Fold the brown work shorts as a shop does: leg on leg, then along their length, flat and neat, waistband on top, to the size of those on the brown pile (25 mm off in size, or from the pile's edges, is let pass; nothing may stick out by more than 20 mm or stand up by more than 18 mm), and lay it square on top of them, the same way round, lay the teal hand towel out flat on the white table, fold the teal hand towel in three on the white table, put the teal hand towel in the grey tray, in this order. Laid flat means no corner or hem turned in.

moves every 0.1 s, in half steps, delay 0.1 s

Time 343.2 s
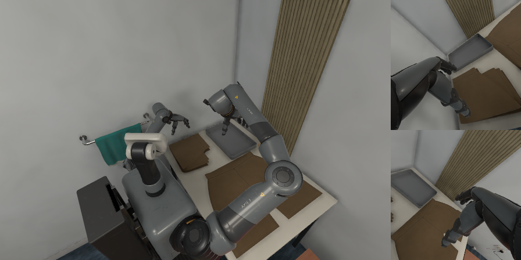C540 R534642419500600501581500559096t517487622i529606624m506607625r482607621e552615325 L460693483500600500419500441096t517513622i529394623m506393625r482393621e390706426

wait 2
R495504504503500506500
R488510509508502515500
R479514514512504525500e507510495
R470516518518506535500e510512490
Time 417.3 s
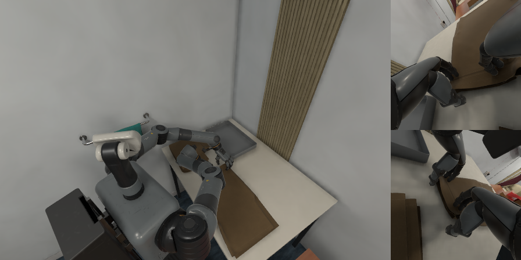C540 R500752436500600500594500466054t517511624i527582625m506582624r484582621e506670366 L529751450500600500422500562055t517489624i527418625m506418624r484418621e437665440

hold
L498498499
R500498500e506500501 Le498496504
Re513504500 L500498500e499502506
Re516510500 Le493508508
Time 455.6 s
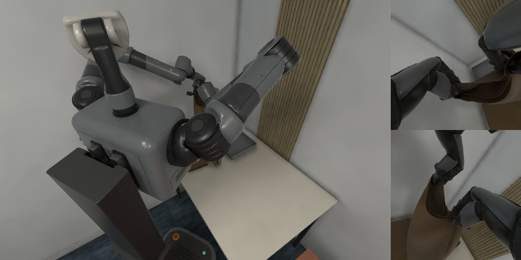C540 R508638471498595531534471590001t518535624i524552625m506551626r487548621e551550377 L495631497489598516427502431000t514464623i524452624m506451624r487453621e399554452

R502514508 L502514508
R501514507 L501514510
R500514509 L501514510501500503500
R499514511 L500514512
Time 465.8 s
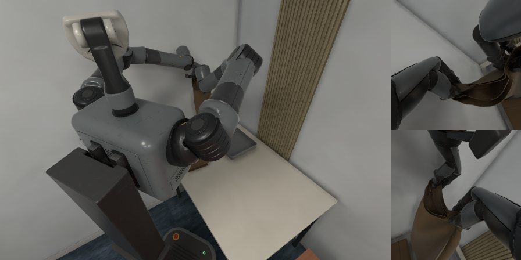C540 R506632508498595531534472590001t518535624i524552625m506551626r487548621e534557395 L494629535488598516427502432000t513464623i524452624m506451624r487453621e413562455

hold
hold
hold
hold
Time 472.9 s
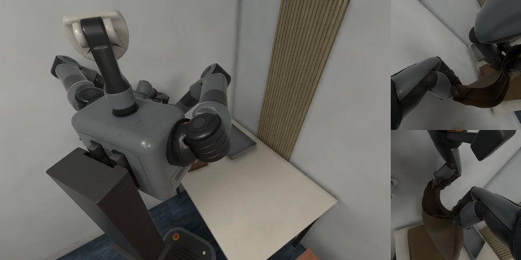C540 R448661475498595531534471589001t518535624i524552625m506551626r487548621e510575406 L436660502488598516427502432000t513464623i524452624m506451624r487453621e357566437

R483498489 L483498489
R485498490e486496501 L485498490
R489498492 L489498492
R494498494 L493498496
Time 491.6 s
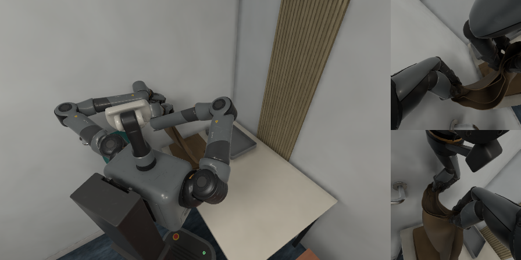C540 R444658473498595531534471590001t518535624i524552625m506551626r487548621e519605398 L432660500488598516427502431000t513464623i524452624m506451624r487453621e347612421

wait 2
L501500498
hold
R500504500 L501504498
R500512500499500502500 L500510500499500502500
R500518500497500501500 L500514500
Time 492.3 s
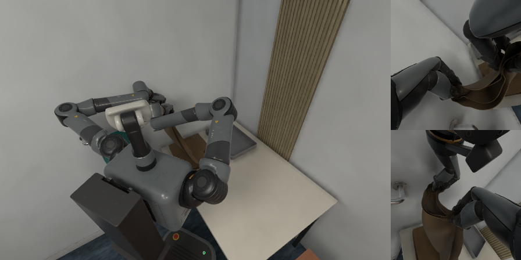C540 R444659473498595531534472590001t518535624i524552625m506551626r487548621e519606398 L432661500487598515427501431000t513464623i524452624m506451624r487453621e347612422

R500522500497500501500 L500518500498500504500
R501526498496500503500 L501522498497500505500
R499528497496500503500 L501524498497500505500
R500530500496498503500 L501526498498500504500
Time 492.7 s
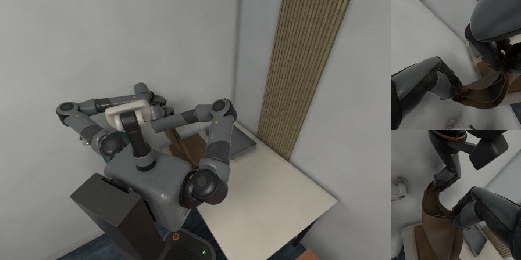C540 R444664473497596529535474590001t518535624i524552625m506551626r487548621e519608400 L432665500484598514427498431000t513464623i524452624m506451624r487453621e348611423

R500532500495498502500 L500528500498500504500
R501534498495500502500 L501530498495502504500
R500534500496500503500e498512504 L501530498495502504500
R502534501496500503500 L503530499497500505500
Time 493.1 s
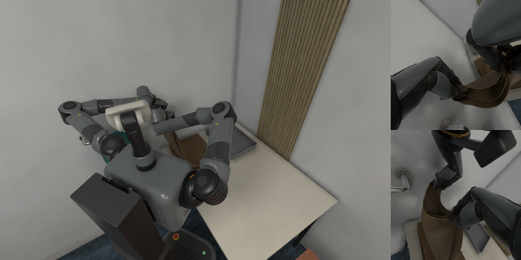C540 R444672473495597525535478591001t518535624i524552625m506551626r487548621e519612401 L432671500482598511427494432000t513464623i524452624m506451625r487453621e350612425

R501534498496500503500 L500532500497500505500
R501536498495500502500 L500532500497500505500
R502534501495498502500 L503532499497500505500
R502532501496498503500 L503530499495500504500
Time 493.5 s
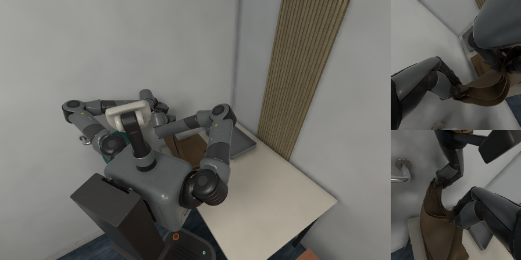C540 R444680473494597522535482592001t518535624i524552625m506551626r487548621e519616402 L432679500478597509427490432000t513464623i524452624m506451625r487453621e352612428

R503530499496500503500 L503528499495500504500
R503528499496500503500 L503526499497500505500
R503526499e499508502 L503524499e512494511
R503520499497500501500 L502520501498500504500
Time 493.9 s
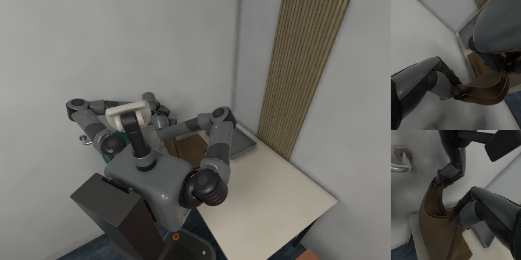C540 R444686473492598519535485593001t518535624i524552625m506551626r487548621e519619402 L432685500474596506428485433000t513464623i524452624m506451625r487453621e354612431

R501516498497500501500 L502516501
R500512500 L500512500
hold
L501500498
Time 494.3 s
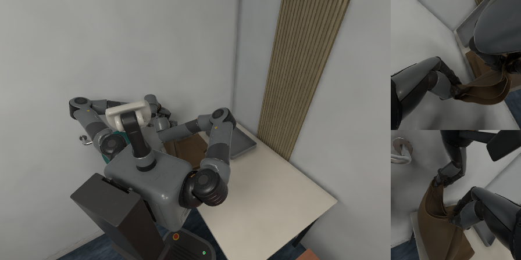C540 R445690473491598518535486593001t518534624i524552625m506551626r487548621e519620403 L433688500473596505428484433000t513464623i524452624m506451625r487453621e356611432

hold
hold
hold
hold
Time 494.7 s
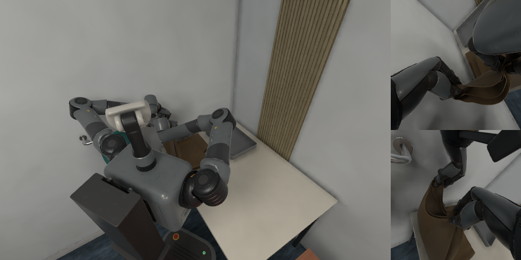C540 R444689473491598518535486593001t518534624i524552625m506551626r487548621e519620403 L433688500473596505428484433000t513464623i524452624m506451625r487453621e356611432

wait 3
R506500501 L505500503499500502500
R513500505499500502500 L512502507
R516502509 L516502509
R518502510 L518502510
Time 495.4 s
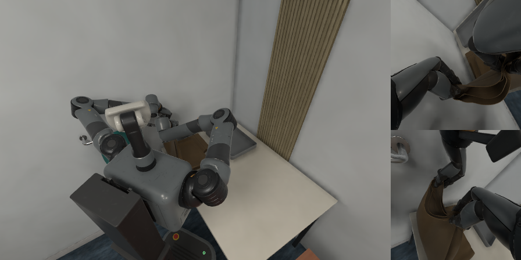C540 R446690474490598518535487593001t518534624i524552625m506551626r487548621e521621402 L435689501472596505428483433000t513464623i524452624m506451625r487453621e358611434

R518502510498500499500 L518502510499500502500
R519502511 L518502510
R521504511 L519504511
R522506510499500502500 L521506511499500502500
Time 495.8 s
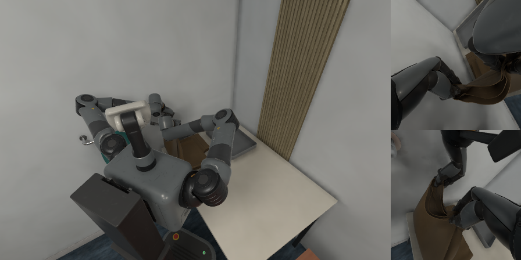C540 R451690477491598517535487593001t518534624i524552625m506551626r487548621e523621402 L439689503472596504428482433000t513464623i524452624m506451625r487453621e362611438

R522506510 L522508514
R523506512e512498495 L523508512
R525508513497500501500e509498496 L523508512499500502500
R525508513 L522508514
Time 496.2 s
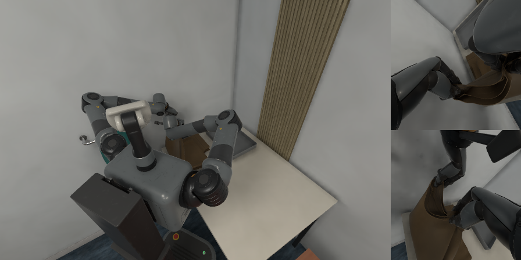C540 R456692479490598516535489593001t518534624i524552625m506551626r487548621e526622401 L444691506470595503428480433000t513464623i524452624m506451625r487453621e368611442

R525508513 L525510513
R525508513 L526510514499500502500
R525510513497498501500 L525510513e534494516
R526512512 L525512513499502502500e534498516
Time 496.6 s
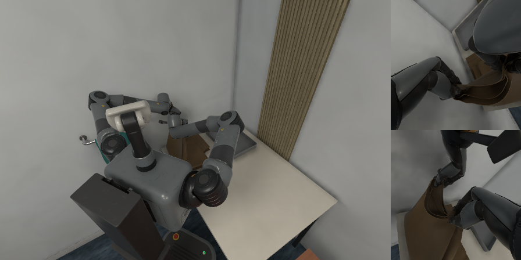C540 R461694482490598515535490593001t518534624i524552625m506551626r487548621e528623400 L449694509469595502429479433000t513464623i524452624m506451625r487453621e374611446

R527512513499500502500 L525512513
R525512513499500502500 L524514515499500502500
R525514513 L524516515
R525516513497500501500 L525518513501500503500
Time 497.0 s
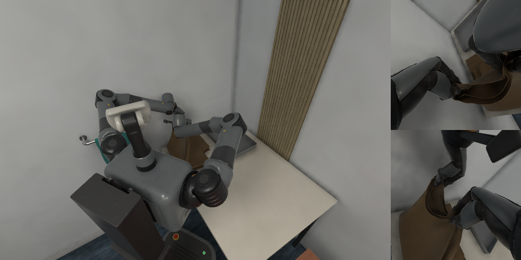C540 R466697485489598514535491593001t518534624i524552625m506551626r487548621e530625399 L454697512468595501429477434000t513464623i524452624m506451625r487453621e381612449

R525518513 L525518513501500503500
R523520512e503504499 L525520513499500502500
R524522511e502510501 L523524512499500502500
R523522512499500502500e504516500 L522524514499500502500
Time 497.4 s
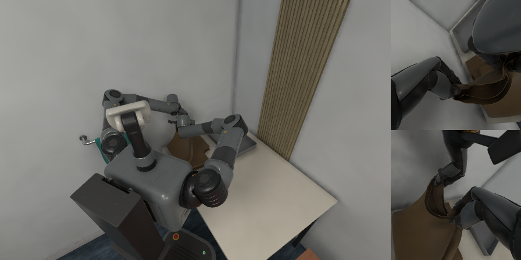C540 R471702488488599513535492593001t518534624i524552625m506551626r487548621e531627399 L460701515467594501429475434000t513464623i524452624m506451625r487453621e388615453

R525524513497500501500e505514498 L522524514499500502500
R523526512e503512499 L523526512
R522528510497500501500 L521526511
R520526509 L518526512499500502500
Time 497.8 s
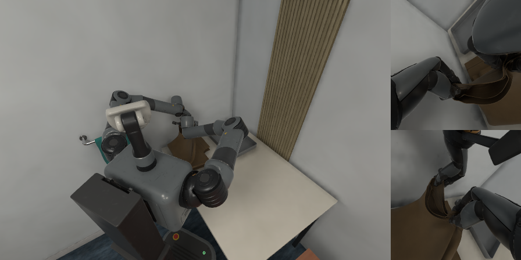C540 R476708491488599511535494594001t518534624i524552625m506551626r487548621e532631399 L465707518466594500429474434000t513464623i524452624m506451625r487453621e395619455

R519524511 L518526512
R518526510 L519526511501500503500
R519526508499500502500 L518526510
R519524508 L515524510499500502500
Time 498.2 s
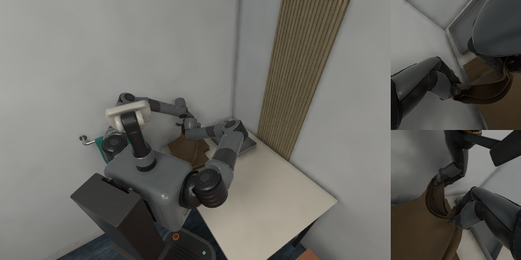C540 R480713494487599510535495594001t518534624i524552625m506551626r487548621e532635399 L469713520464593499430472434000t513464623i524452624m506451625r487453621e402624456

R517524507497498501500 L513524509
R514526508 L514524508499500502500
R512524507 L514524508
R513524505 L513526509
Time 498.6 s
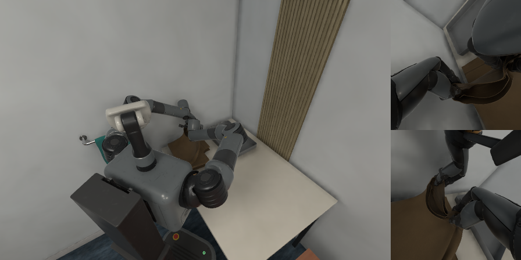C540 R484719495486599509534496594001t518534624i524552625m506551626r487548621e532639399 L472719522463593498430471435000t513464623i524452624m506451625r487453621e407629457

R513522505499500502500e496510503 L511524508501502503500
R511524504e494508503 L511522506e527518501
R511522504 L511520506499500502500e526514498
R510520503498500499500 L510520507e522514496
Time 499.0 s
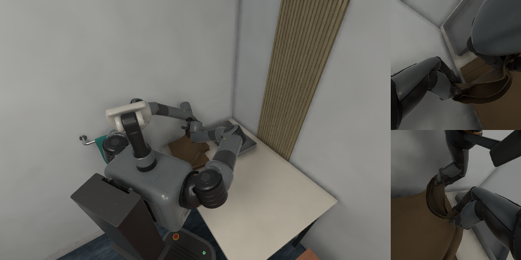C540 R486724497486599509534497594001t518534624i524552625m506551626r487548621e531641400 L474724524462592498430469435000t513464623i524452624m506451625r487453621e413633457

R510522503 L509522505
R507520504 L506520506
R507518504499500502500 L506518506499500502500
R508518502 L507516504
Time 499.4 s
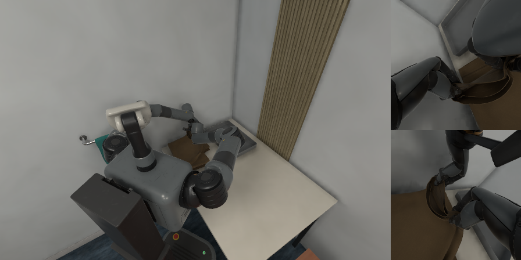C540 R488728498485599508535498594001t518534624i524552625m506551626r487548621e530645400 L476728525461592497431468435000t513464623i524452624m506451625r487453621e417637456

R506516501 L505514503
R504514500498500499500 L505512503
L503506504
hold
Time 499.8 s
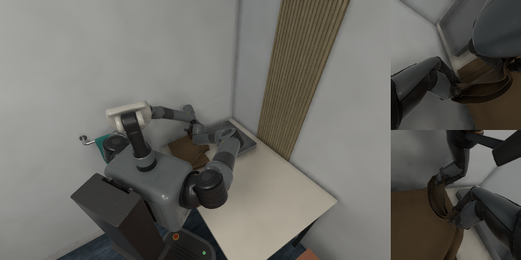C540 R489731498485599507535499594001t518534624i524552625m506551626r487548621e529647400 L477731525461592496431468435000t513464623i524452624m506451625r487453621e419640456

R501500498
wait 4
R501498498
Re504500500 Le497502501
Re507504499 Le495506502
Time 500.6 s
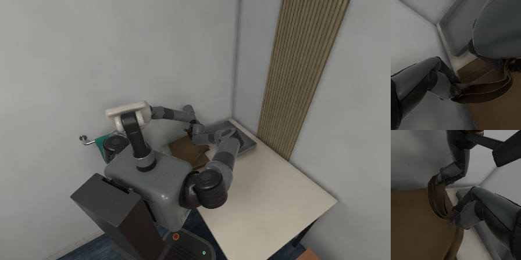C540 R489731499485599507535498594001t518534624i524552625m506551626r487548621e529647400 L477731525461592497431468435000t513464623i524452624m506451625r487453621e419640456

Re510506499 Le492508502
Re510506499 L499494502e491508504
Re510510499 Le487512502
Re511512497 Le489514503
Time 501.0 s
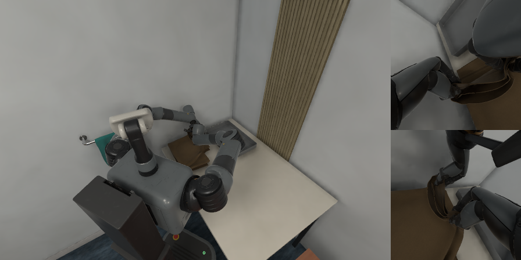C540 R489731499485599507535498594001t518534624i524552625m506551626r487548621e531649400 L477731525461592497431468435000t513464623i524452624m506451625r487453621e417643456

Re508512498 Le490518501
Re508510498 L499496502e492518502
Re506512497 Le493518501
Re506512497 Le493514501
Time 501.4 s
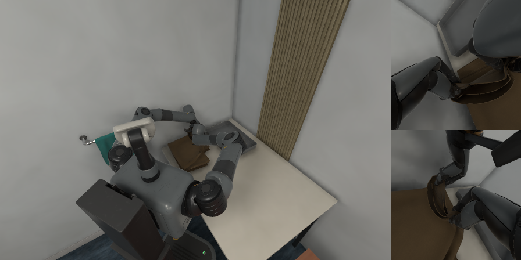C540 R489731498485599507535498594001t518534624i524552625m506551626r487548621e533652399 L477731525461592497431468435000t513464623i524452624m506451625r487453621e415646457

R501500498e506512497 Le495514497
Re504510497 L499498502e496514500
R501502498e504510497 Le496514500
Re504506497
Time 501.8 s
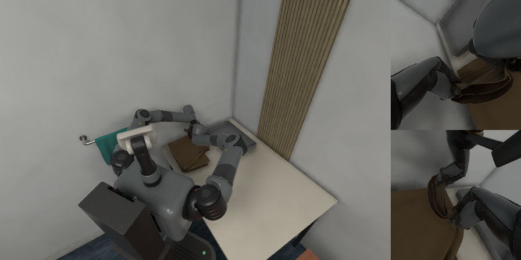C540 R489731498485599507535498594001t518534624i524552625m506551626r487548621e534654398 L477731525461592497431468435000t513464623i524452624m506451625r487453621e414649456

hold
hold
hold
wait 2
R504506502 L503504504499500502500
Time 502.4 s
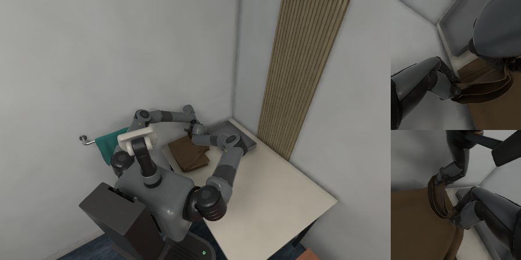C540 R489731498485599507535498594001t518534624i524552625m506551626r487548621e534655398 L477731525461592497431468435000t513464623i524452624m506451625r487453621e414650456

R509510505 L506508506
R513514505497498501500 L510512507
R513516505 L510516507499500502500
R513518505 L510518507498502504500
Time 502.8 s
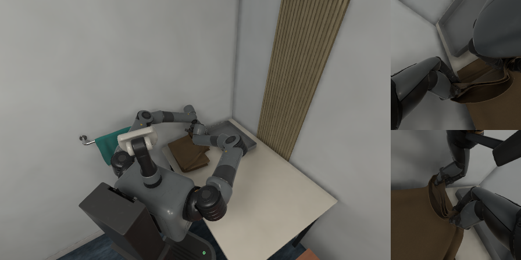C540 R491733500485599506534499594001t518534624i524552625m506551626r487548621e533657399 L479733526460592496431467436000t513464623i524452624m506451625r487453621e418653456

R513520505 L510518507
R511522504498500499500 L510520507501500503500
R511524504 L508520507
R510524503497500501500 L506520506
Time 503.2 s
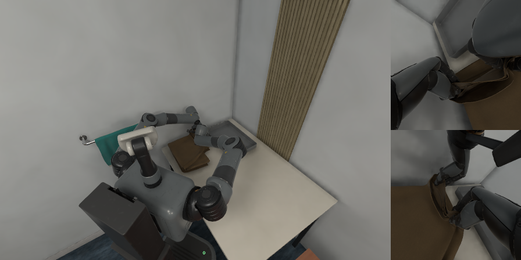C540 R493737501485599506534500594001t518534624i524552625m506551626r487548621e533660399 L481737528458591495431465436000t513464623i524452624m506451625r487453621e423658455

R508522502 L504520505499500502500
R506518501 L504518505
R504516500 L503514504
R503512499 L501508503
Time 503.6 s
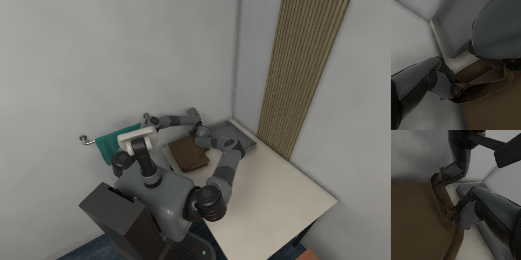C540 R494741502484599505534501594001t518534624i524552625m506551626r487548621e532662399 L482742528458590494432464436000t513464623i524452624m506451625r487453621e426662454

hold
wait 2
Lt508464483i498521489
Rt503532485i498481491m500491494r500504500 Lt507471487i499515493m500506496r500496501
Rt500512495i500500499m500504498r499511501 Lt505490496i501495501m500494499r499489501
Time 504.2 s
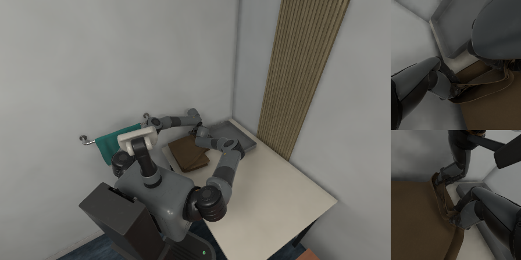C540 R494742502484599505534501594001t518534624i524552625m506551626r487548621e532663399 L482742528458590495432464436000t513464623i524452624m506450625r487453621e427663454

Rt499495499i501513499m500515500r499515501 Lt504507500i502484501m500489499r499485500
Rt499490500i501515499m500513499r498517501 Lt503512501i502481500m500484500r499485499
Rt499488500i501514498m500513499r499510499 Lt502515502i502483499m500486501r499489499
Rt499491500i501510499m500506499r499506499 Lt500508501i501492500m500492501
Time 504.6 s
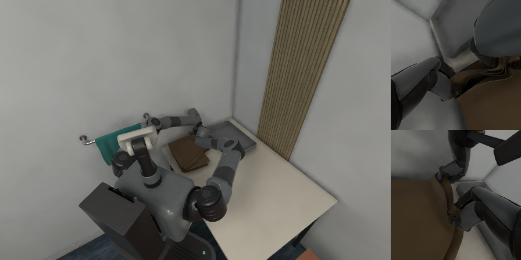C540 R495742502484599504534501594020t517529623i525565625m506565625r486565622e532663399 L482742529457590495432464436018t517470623i525436625m506436624r486436621e427663454

Rt500497500i500503500m500502500 Lt500502500i500498500
Rt500501500i500498500r500501500 Li500501500
Rt500506500i500501500m500501500r500498500
Rt501511499i500499500m500499500 Li500501500
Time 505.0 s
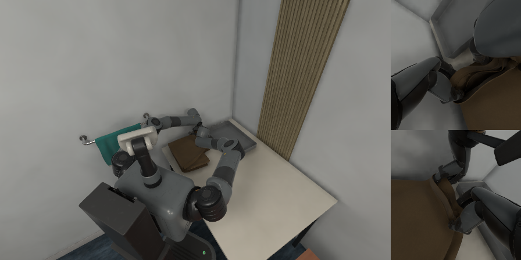C540 R495742502484599504534501594027t517526623i526570624m506569624r486568621e532663399 L482742529458590495432464436027t517475624i526431625m506432625r486432621e427663454

R502500501t500499500i500498500r500501500 L503500499
R504502500t500501500i500498500m500498500r500498500
R504504500t500505498i500496499m500497499r500497500 L504502502501502498500
R506504501i500497500 L504504505502502496500
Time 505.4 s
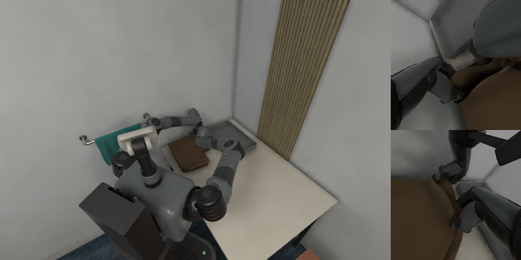C540 R495743502484599505534501594021t517530623i525568624m506567624r486566621e532663399 L483742529458591495431465437026t517475624i525432625m506432625r486432621e427663454

R507506504t500503499i500499500m500499500 L507504504502500496500
R507506504t500498501r500499500 L507502504502500496500
R508506502i500501500 L507502504504500497500
R510506503t500497501r500499500 L507504504504502497500
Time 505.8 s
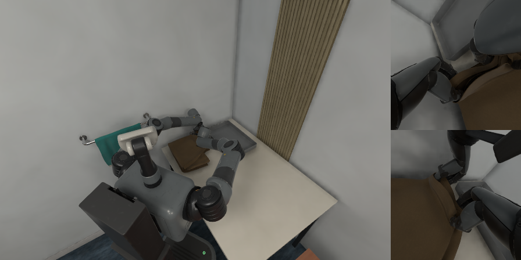C540 R497744503484599505534501594018t517532622i525567624m506566624r486564621e532664399 L484743530460592497430468436027t517475624i525432625m506432625r486432621e428664454

R511504504r500499500 L510504503502502496500
R510502503 L511502506502500496500
R512502502t500498500i500501500e500494500 L511502506502500496500
R512502502 L511500506504502497500
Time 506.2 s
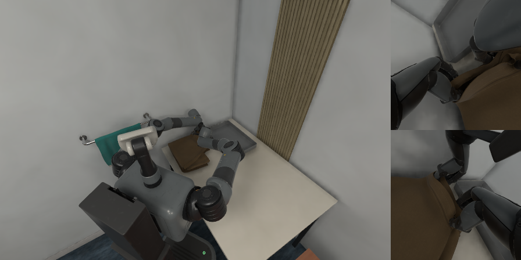C540 R499745503484599504534501594020t517530623i525568624m506566624r486563621e532665399 L487744531462593499429470436026t517475624i525432625m506432625r486432621e429666453

R512500502 L509500505
R512500502 L511500506502500496500
R514500503 L511502506502500496500
R512500502 L511500506
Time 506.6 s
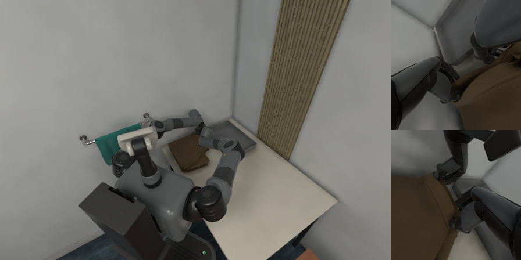C540 R502745504484599504534501594023t518529623i526569624m506566624r486563621e532665399 L489744532464593500428473436026t517475624i525432625m506432625r486432621e432667452

R512500502 L509500505501502498500
R511500501 L510500503502502496500
R511500501 L509500505
R511500501 L509500505503500499500
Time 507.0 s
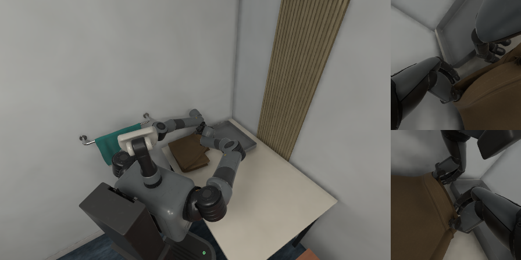C540 R504745504484599504534501594023t518528623i526569624m506566624r486563621e533665399 L491744533466594502427474437026t517475624i525432625m506432625r486432621e435670450

R511500501 L507500504503500499500
R509500500 L505500503
L504500502501500498500
hold
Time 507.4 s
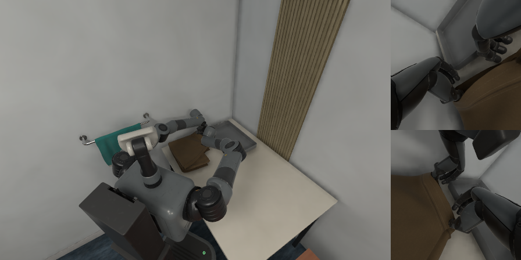C540 R506745505484599505534501594023t518528623i526569624m506566624r486563621e533665399 L492744534466594503427476436026t517475624i525432625m506432625r486432621e437671449

Rt499497501i500499501m500502501r500505500
Rt499496501
Rt499496501
Rr500502500
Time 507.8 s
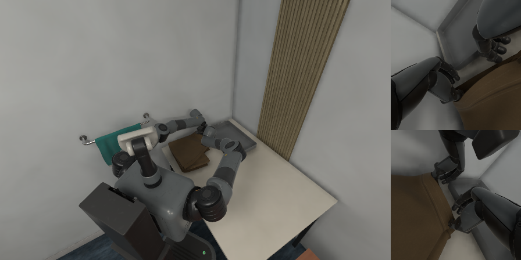C540 R506745505484599505534501594026t517525624i525568625m506568625r486568621e533665399 L492744534467594503427476436026t517475624i525432625m506432625r486432621e436671450

Rt499497500
R497502501t499498500 L499498502
hold
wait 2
R502496496 L504500500501502498500
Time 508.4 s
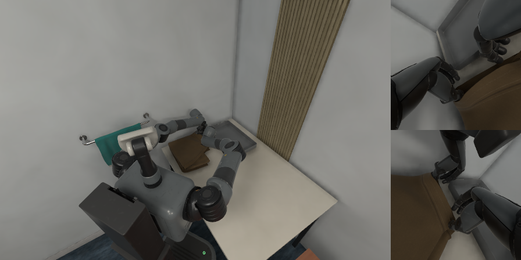C540 R506745505484599505534501594027t516524624i525568625m506568625r486568621e533665399 L492744534467594503427476436026t517475624i525432625m506432625r486432621e437671449

R505492496t501500500 L510498503503502495500
R507488495 L511496504506502494500
R508486493t500501500 L510494503506502494500
R508484493 L510494503506502494500
